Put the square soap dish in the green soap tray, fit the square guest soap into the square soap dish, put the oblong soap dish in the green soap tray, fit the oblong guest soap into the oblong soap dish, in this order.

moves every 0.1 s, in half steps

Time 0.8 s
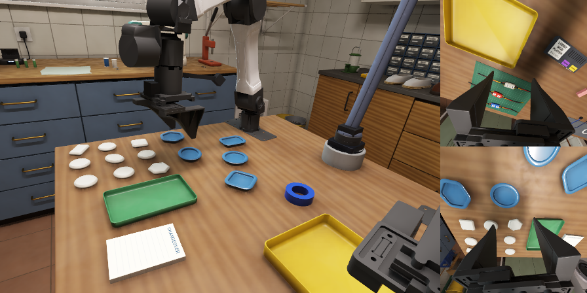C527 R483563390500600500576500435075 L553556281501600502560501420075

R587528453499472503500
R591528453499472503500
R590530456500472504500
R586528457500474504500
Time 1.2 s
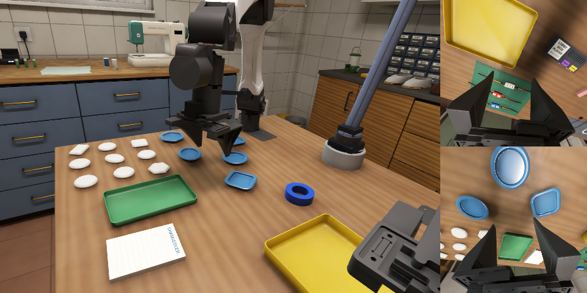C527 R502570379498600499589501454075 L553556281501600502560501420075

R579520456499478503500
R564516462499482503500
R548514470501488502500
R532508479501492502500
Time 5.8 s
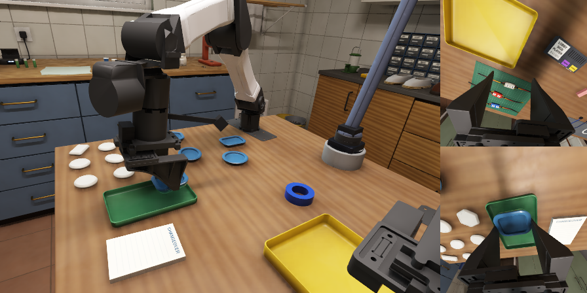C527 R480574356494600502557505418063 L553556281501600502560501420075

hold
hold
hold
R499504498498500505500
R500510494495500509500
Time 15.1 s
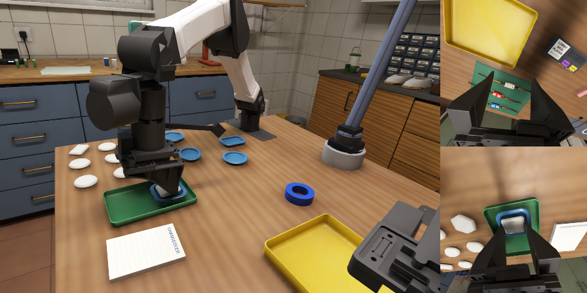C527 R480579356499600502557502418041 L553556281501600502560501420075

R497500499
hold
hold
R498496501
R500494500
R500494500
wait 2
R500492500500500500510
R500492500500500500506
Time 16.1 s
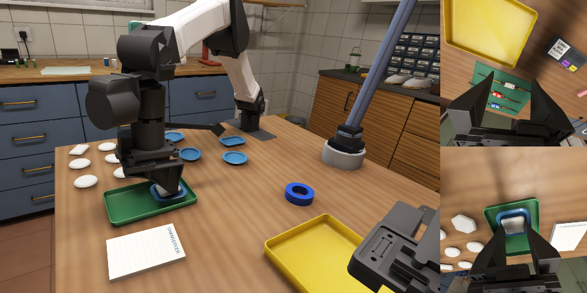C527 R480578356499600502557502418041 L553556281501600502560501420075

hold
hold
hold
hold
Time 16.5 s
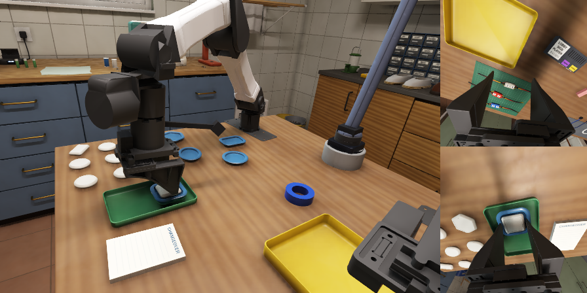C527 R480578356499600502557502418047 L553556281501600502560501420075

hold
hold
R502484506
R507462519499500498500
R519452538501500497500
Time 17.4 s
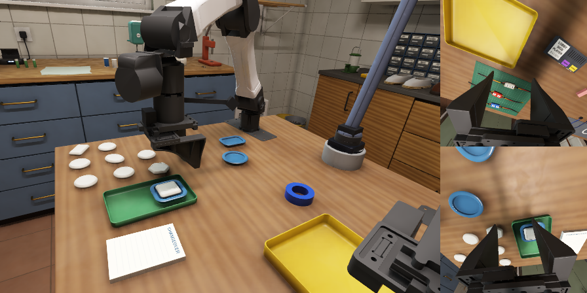C527 R489570373504600504556501417074 L553556281501600502560501420075

R558496604506500489500
R558498604506500489500
R556502605506502489500
R556506603506502489500
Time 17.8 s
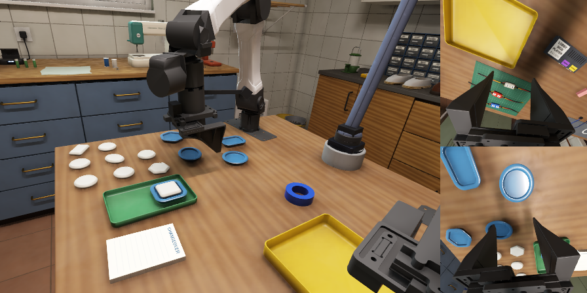C527 R500571394511599509555502417074 L553556281501600502560501420075

R556508605505502490500
R554510599505500490500
R551510592505500491500
R543510577503502492500
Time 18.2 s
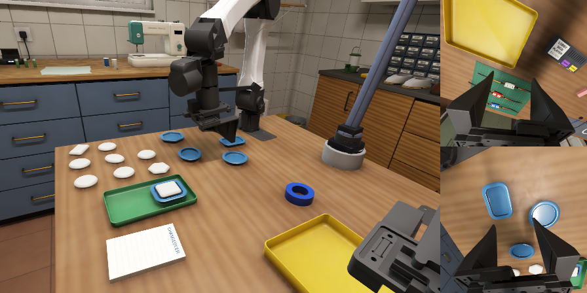C527 R510573413517598513555502416074 L553556281501600502560501420075

R534508560502502493500
R523506542
R515502526
R510500513
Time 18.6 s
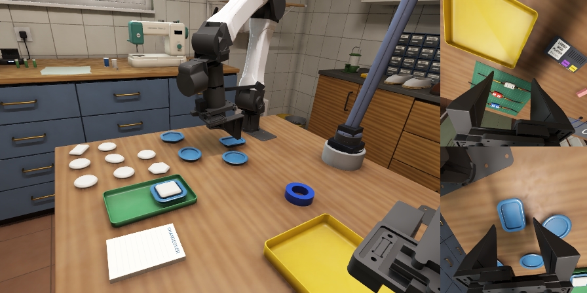C527 R514574421519597513554501416074 L553556281501600502560501420075

R507500506
R504500505501500497500
hold
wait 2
R508512503
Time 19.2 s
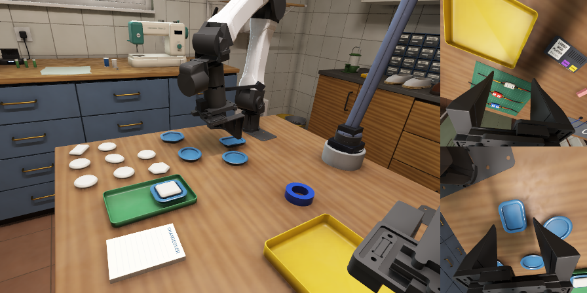C527 R515574421519597514554501416074 L553556281501600502560501420075

R510522505501500497500
R509528507503500497500
R506526504503498497500
R505522502
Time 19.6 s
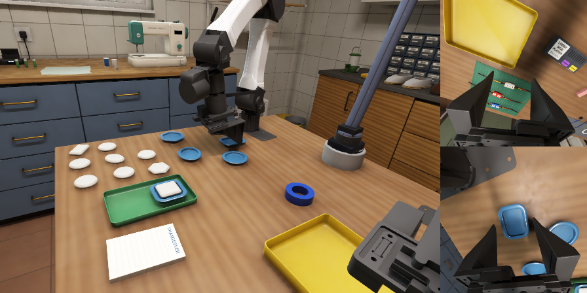C527 R516578422520597515555501416074 L553556281501600502560501420075

R503516501
R502512499
R502508499499500498460
R502508499499500498460
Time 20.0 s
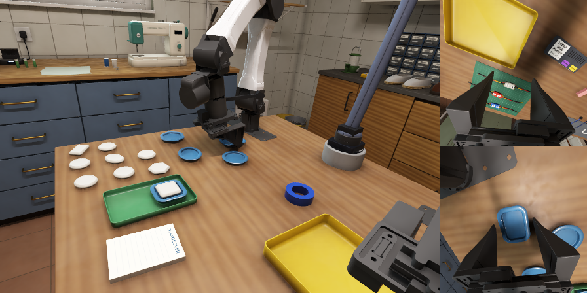C527 R516581422521597515555501416072 L553556281501600502560501420075

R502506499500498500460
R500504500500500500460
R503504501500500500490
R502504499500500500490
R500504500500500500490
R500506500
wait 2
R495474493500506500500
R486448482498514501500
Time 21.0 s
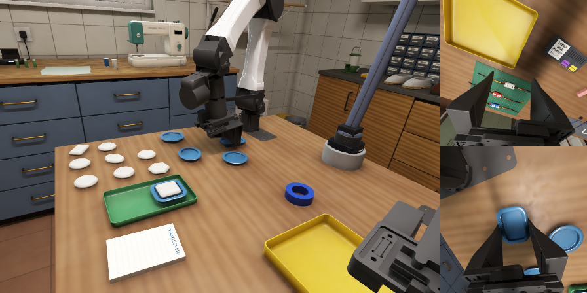C527 R516579422522596516554502416053 L553556281501600502560501420075

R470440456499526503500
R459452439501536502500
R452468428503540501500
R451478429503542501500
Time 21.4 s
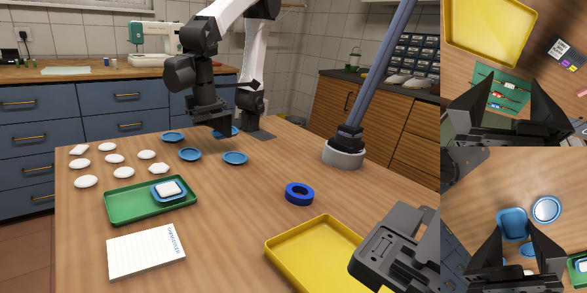C527 R509570411522597511535503406053 L553556282501600502560501420075

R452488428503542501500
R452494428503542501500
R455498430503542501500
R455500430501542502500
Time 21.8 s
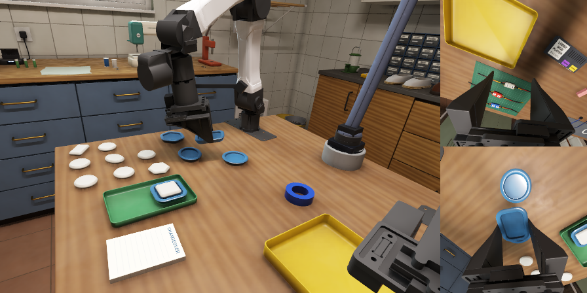C527 R499569397523597507507505400053 L553556281501600502560501420075

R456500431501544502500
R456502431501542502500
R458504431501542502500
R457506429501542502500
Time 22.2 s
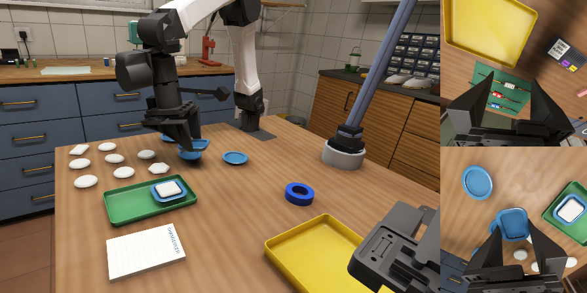C527 R491569384522597501478506403053 L553556281501600502560501420075

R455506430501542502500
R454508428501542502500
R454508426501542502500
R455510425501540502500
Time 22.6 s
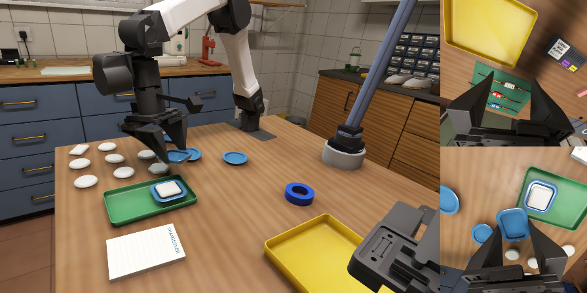C527 R482571371520598497451507413053 L553556281501600502560501420075

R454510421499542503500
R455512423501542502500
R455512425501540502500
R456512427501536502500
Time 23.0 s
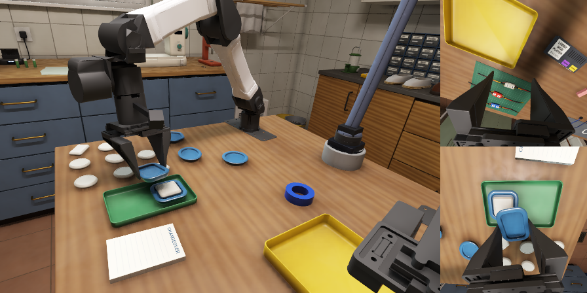C527 R472573356517598493429507430053 L553556281501600502560501420075

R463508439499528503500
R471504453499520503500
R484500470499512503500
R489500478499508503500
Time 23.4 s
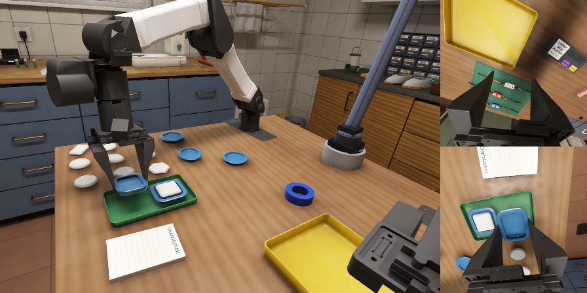C527 R466575347515599491419507442053 L553556281501600502560501420075

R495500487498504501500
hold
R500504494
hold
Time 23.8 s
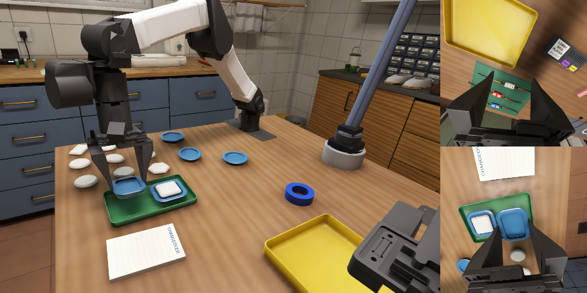C527 R465574345513599490418505444053 L553556281501600502560501420075

hold
hold
R503514497505500502500
R506526493509500505500
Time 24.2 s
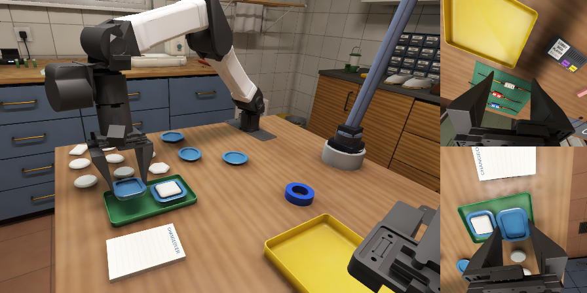C527 R465576345513599491418506444053 L553556281501600502560501420075

R506532493510500505500
R502528495509500505500
R500518496
R501506497
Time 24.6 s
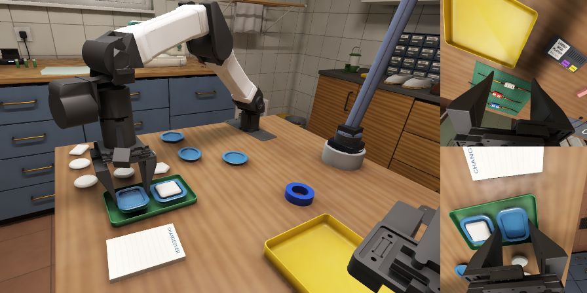C527 R466581345510599497417507444053 L553556281501600502560501420075

R501504497
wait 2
R502506499504500505500
R503506501509500507500
R503508501511500506500
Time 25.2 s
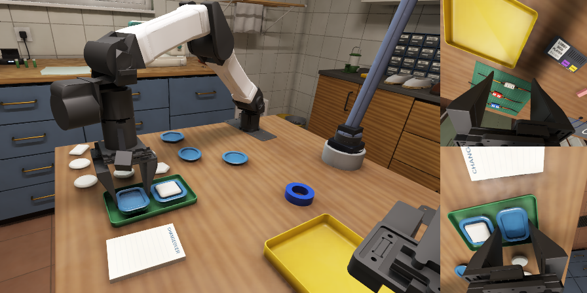C527 R466581345508600500417507444053 L553556281501600502560501420075

R502506499506500504510
R501502497503500503509
hold
hold
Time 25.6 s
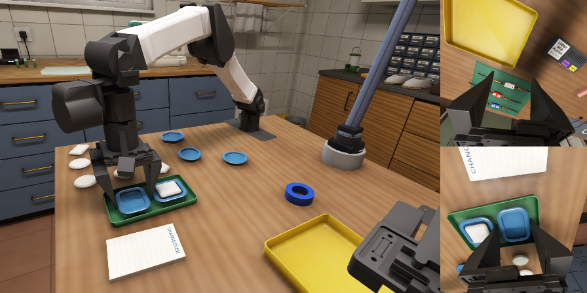C527 R467582345506600504417507444062 L553556281501600502560501420075

R500498500498498501500
R497480503497496508500
R493458505493494514500
R478448520489490521500
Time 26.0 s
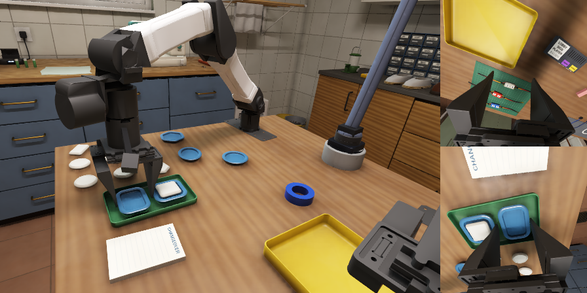C527 R465579346501600501418502443062 L553556281501600502560501420075

R469454531491482525510
R454470553501474519500
R440484567510468509500
R434486573513466506500
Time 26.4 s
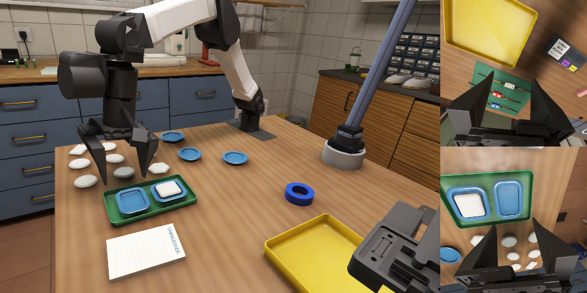C527 R459573352490599498427491432072 L553556281501600502560501420075

R432482568511464506500
R434488561511464506500
R439502563514464503500
R441510564516464502500
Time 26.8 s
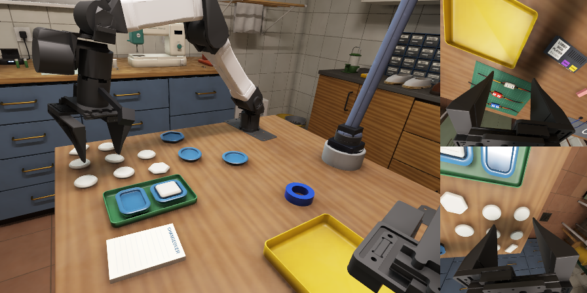C527 R445570367486599503449496414072 L553556281501600502560501420075

R440510560515464505500
R437508557512464508500
R437506557509464512500
R435504558508464514500
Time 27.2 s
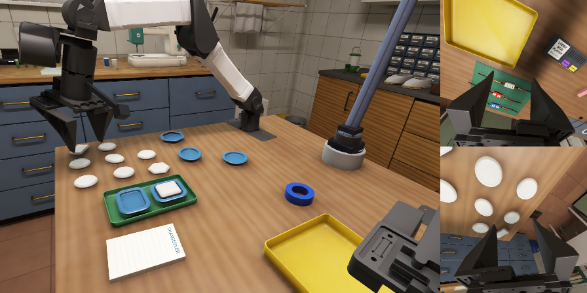C527 R433572379480598508472502404072 L553556281501600502560501420075

R437506559508464514500
R445518563509466507500
R450520563507468506500
R451512550503474507500
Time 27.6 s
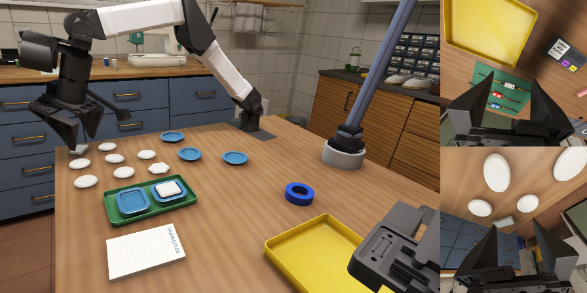C527 R421573390470595506495505400072 L553556281501600502560501420075

R464512540502480506500
R476510527501486504500
R486508519501492502500
R491504510
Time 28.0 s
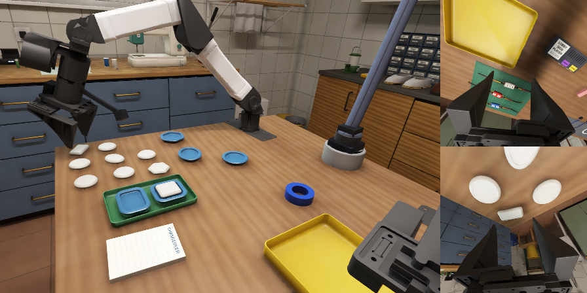C527 R416576396467594504506506400072 L553556281501600502560501420075

R493500505499498503500
R494498502
hold
hold
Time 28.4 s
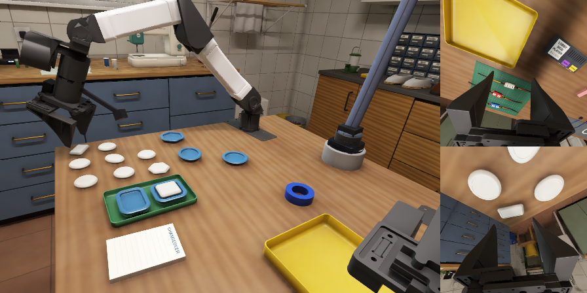C527 R415576396466594504506506400072 L553556281501600502560501420075

R494514502499498498500
R491528504
R491534504500498500500
R494534502500498500500
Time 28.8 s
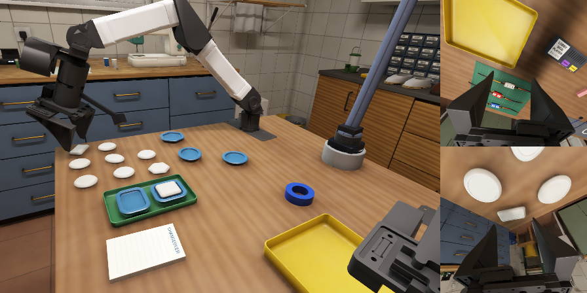C527 R414580397466594503507506400072 L553556281501600502560501420075

R500532500
R501526502
R501522504
R503518503501500497460
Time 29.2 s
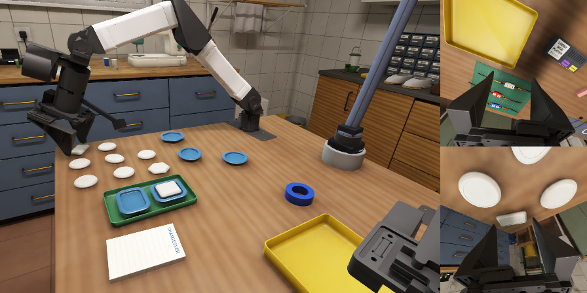C527 R414582396465594503508506400071 L553556281501600502560501420075

R503518503501500497460
R500518504501500497460
R501516504501500497490
R501516504501500497490
R500516506501500497490
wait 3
R506478493500498500500
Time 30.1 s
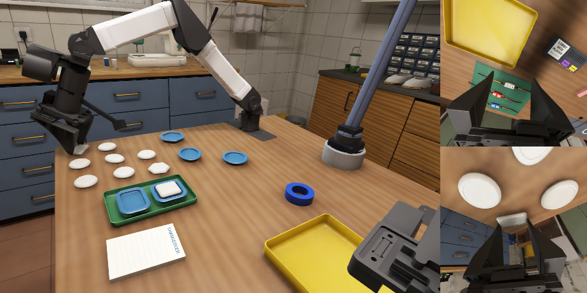C527 R414583397465594503508506400051 L553556281501600502560501420075

R512442482501494504500
R531428464501488508500
R552432441500482511500
R569448423501478513500
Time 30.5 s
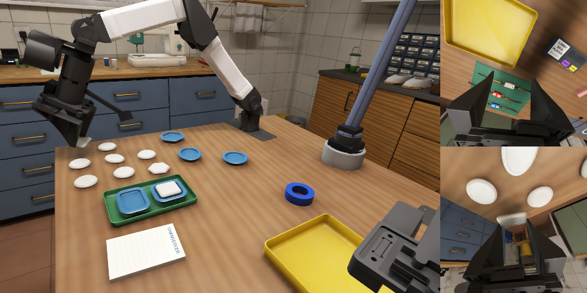C527 R420574390463593502515508401051 L553556281501600502560501420075

R573464418501478513500
R576482420503478512500
R578490424504478511500
R580496425504476511500
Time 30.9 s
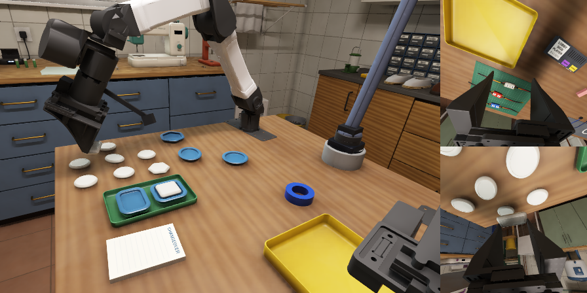C527 R435570374456590496530511405051 L553556281501600502560501420075

R581498421502476510500
R581500421500476511500
R579500422498478512500
R575506428500480511500
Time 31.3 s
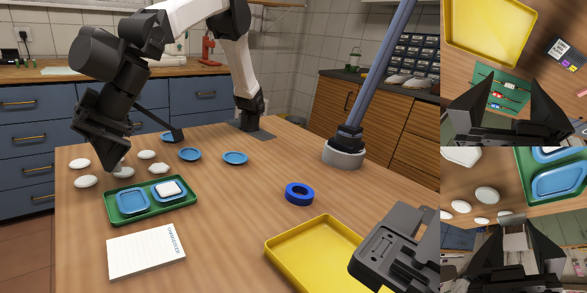C527 R451571358451587489545514412051 L553556281501600502560501420075

R566512433501482508500
R551510445500486506500
R535508458500492506500
R523504472500496504500
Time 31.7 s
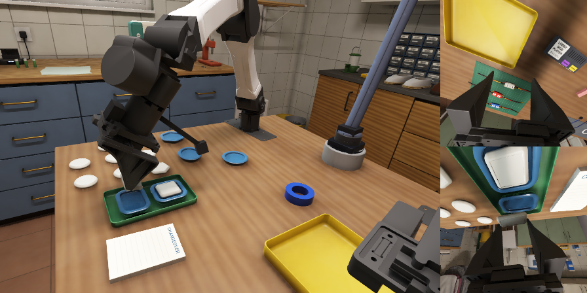C527 R462572348449584484553516417051 L553556281501600502560501420075

R512502482499498503500
hold
R501502491
R500502494499500503500
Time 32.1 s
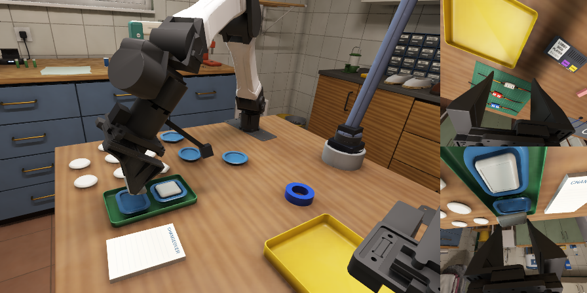C527 R463573346449584483554517417051 L553556281501600502560501420075

hold
hold
R499502498
R499504498500500500500
R496512500503500497500
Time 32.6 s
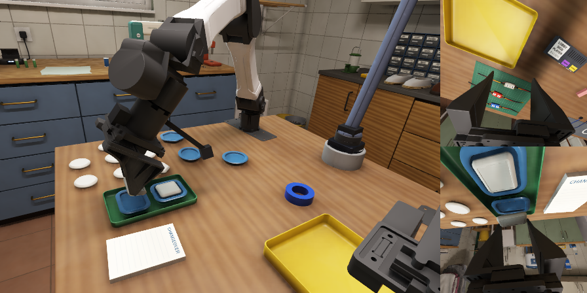C527 R463573346448584483554516417051 L553556281501600502560501420075

R494522500503500492500
R492530501505500490500
R493530503505500490500
R494524500
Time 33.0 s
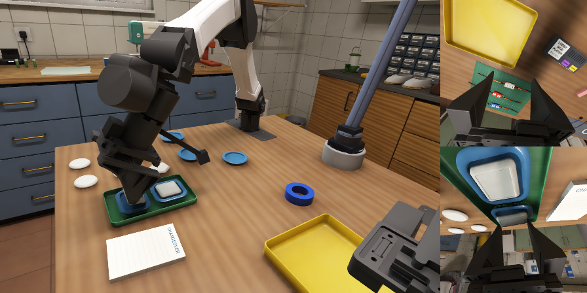C527 R462578346454587486555516418051 L553556281501600502560501420075

R496518500
R497512499
R500510500
hold
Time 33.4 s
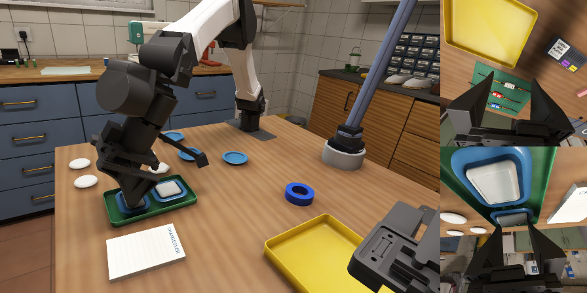C527 R462579346453587485555515418051 L553556281501600502560501420075

R497510503
hold
hold
R501508502502498499510
R501508502502498499506
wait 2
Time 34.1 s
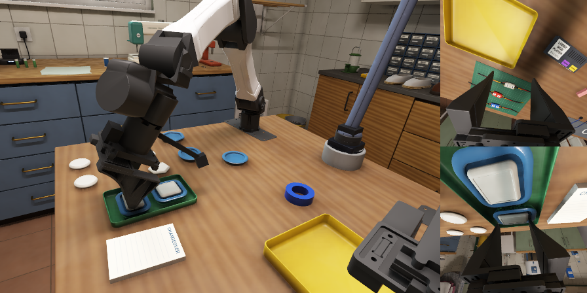C527 R462579346453587485555516418057 L553556281501600502560501420075

R499490503499502498500
R502454506497502497500
R510418515497502493518
R521392531497502488500
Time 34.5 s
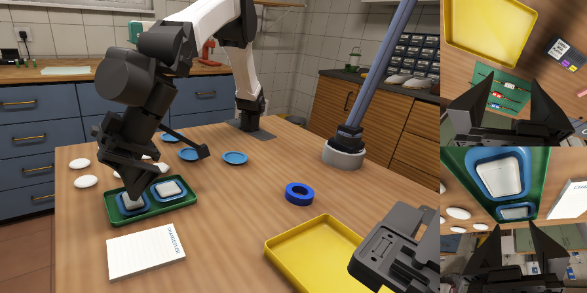C527 R463573347456589486555514418063 L553556281501600502560501420075

R531390546496502484500
R542402563497502482500
R543428565500502485500
R538454558502502488500
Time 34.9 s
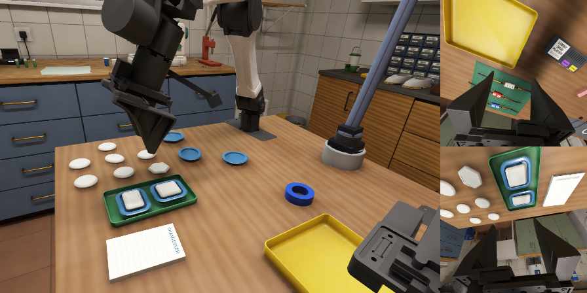C527 R470555358465593485555507417075 L553556281501600502560501420075

R530476544
R523488530500500496500
R513494516499500498500
hold
